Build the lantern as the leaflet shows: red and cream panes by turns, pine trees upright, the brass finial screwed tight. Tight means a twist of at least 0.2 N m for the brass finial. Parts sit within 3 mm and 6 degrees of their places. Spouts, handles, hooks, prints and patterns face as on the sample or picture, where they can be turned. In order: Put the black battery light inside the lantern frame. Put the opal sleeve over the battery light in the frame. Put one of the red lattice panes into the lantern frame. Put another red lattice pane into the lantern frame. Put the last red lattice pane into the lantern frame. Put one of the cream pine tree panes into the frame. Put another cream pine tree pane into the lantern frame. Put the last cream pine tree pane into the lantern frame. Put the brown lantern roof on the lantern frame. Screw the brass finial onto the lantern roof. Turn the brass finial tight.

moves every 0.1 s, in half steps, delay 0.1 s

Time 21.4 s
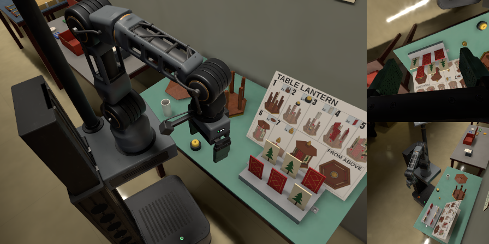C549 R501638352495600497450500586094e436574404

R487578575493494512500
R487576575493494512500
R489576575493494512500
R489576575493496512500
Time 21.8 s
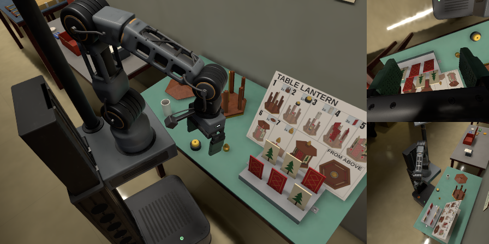C549 R498654368486599491446500584094e434573406

R487576575493496512500
R487576575493494510500
R487576575493494510500
R486576573493496512500
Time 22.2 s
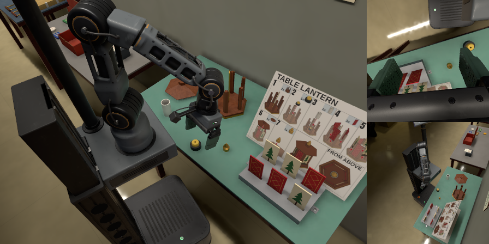C549 R496671384478596484443501582094e438574405

R488576573493496512500
R489576575493496510500
R489576575495494510500
R489576575495494510500
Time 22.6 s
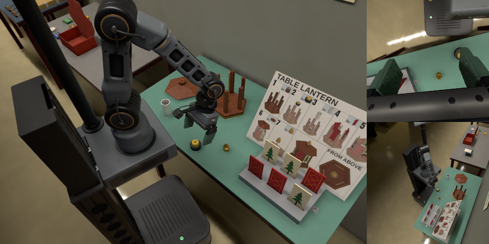C549 R493687400470593477440501580094e453576407

R491576575493496510500
R490578573493496510500
R490582569493496512500
R492586563493496512500
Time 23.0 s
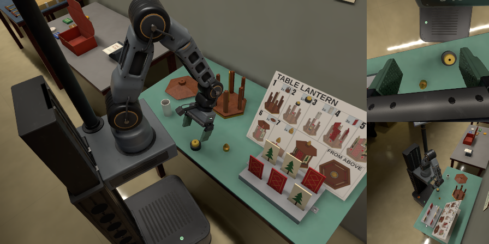C549 R490704416464588470437501578094e471584418

R493588553493496510500
R496584538493496510500
R497566520494496508500
R500546508496498504500
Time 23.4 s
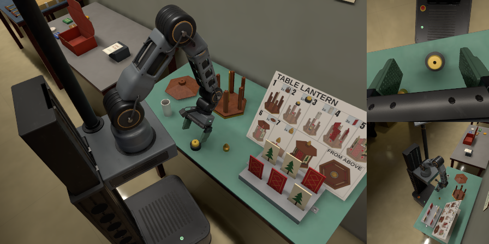C549 R488722427457582462434500575094e486600433

R500524502
hold
hold
hold
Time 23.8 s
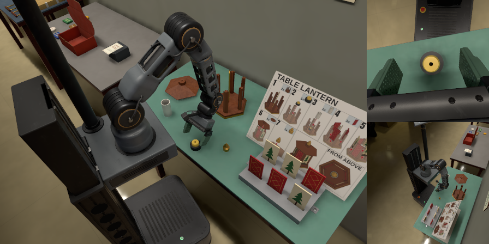C549 R488728428456581461434500575094e489606436

R498518498
R496536498502500500469
R496548498
R498550498
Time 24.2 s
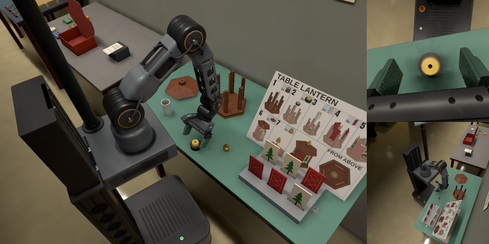C549 R487733428456581461434500575094e491609437

R498544500
R500534500
R500520500
hold
